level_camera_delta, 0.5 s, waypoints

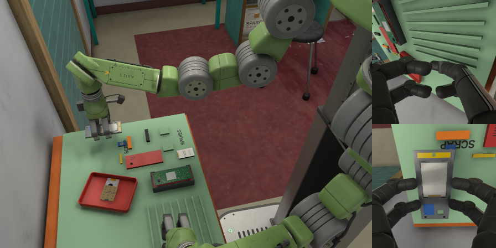R -288 774 698, 0 100 0, 21 0 -98, 43, tips 19 -29 131, 18 30 131, -18 30 131, -18 -29 130. L -53 753 318, -30 77 57, -2 59 -81, 0, tips 0 0 147, 18 -11 108, -18 -11 109, -18 11 109. Base. Camera 1664, -1 73 68, 100 2 0

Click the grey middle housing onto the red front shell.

R662499383500499499485t500506498i500495498m500495498r500505498 L500500499500500500501t501500500i500500500m500500500r500500500 B500500500
